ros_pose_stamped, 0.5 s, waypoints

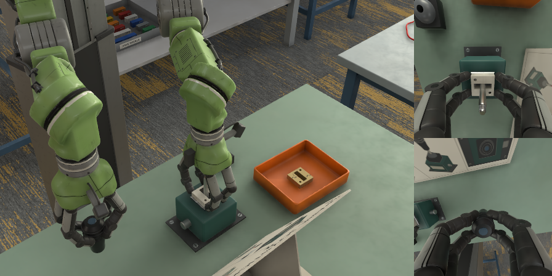R 394 -405 161, 0 0 -100, -40 -91 0, 12, tips 19 -14 145, 18 15 145, -18 14 145, -18 -13 145. L 461 -172 85, 0 0 -100, 96 -28 0, 42, tips 18 28 146, 18 -30 146, -18 -29 146, -18 29 146. Base. Camera 854 -740 827, -43 62 -65, 82 57 0
right_pose: {position: {x: 0.3936, y: -0.4050, z: 0.1608}, orientation: {x: -0.978, y: 0.207, z: -0.001, w: 0.000}}
right_gripper: {position: 0.0122}
right_thumb: {thumb_x: 0.0185, thumb_y: -0.0135, thumb_z: 0.1449}
right_index: {index_x: 0.0184, index_y: 0.0146, index_z: 0.1452}
right_middle: {middle_x: -0.0184, middle_y: 0.0138, middle_z: 0.1448}
right_ring: {ring_x: -0.0184, ring_y: -0.0126, ring_z: 0.1452}
left_pose: {position: {x: 0.4613, y: -0.1717, z: 0.0853}, orientation: {x: 0.801, y: 0.598, z: -0.001, w: 0.001}}
left_gripper: {position: 0.0423}
left_thumb: {thumb_x: 0.0185, thumb_y: 0.0284, thumb_z: 0.1463}
left_index: {index_x: 0.0184, index_y: -0.0298, index_z: 0.1463}
left_middle: {middle_x: -0.0184, middle_y: -0.0289, middle_z: 0.1463}
left_ring: {ring_x: -0.0184, ring_y: 0.0291, ring_z: 0.1462}
base: {forward: 0.0000, left: 0.0000, turn_left: 0.000}

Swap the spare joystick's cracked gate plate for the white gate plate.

right_pose: {position: {x: 0.3936, y: -0.4050, z: 0.1611}, orientation: {x: -0.978, y: 0.207, z: -0.001, w: 0.001}}
right_gripper: {position: 0.0000}
right_thumb: {thumb_x: 0.0162, thumb_y: 0.0066, thumb_z: 0.1348}
right_index: {index_x: 0.0254, index_y: -0.0154, index_z: 0.1291}
right_middle: {middle_x: -0.0114, middle_y: -0.0142, middle_z: 0.1298}
right_ring: {ring_x: -0.0114, ring_y: 0.0144, ring_z: 0.1302}
left_pose: {position: {x: 0.4611, y: -0.1723, z: 0.0928}, orientation: {x: 0.801, y: 0.598, z: -0.001, w: 0.001}}
left_gripper: {position: 0.0558}
left_thumb: {thumb_x: 0.0185, thumb_y: 0.0360, thumb_z: 0.1462}
left_index: {index_x: 0.0184, index_y: -0.0358, index_z: 0.1462}
left_middle: {middle_x: -0.0184, middle_y: -0.0365, middle_z: 0.1463}
left_ring: {ring_x: -0.0184, ring_y: 0.0362, ring_z: 0.1462}
base: {forward: 0.0001, left: -0.0001, turn_left: 0.000}
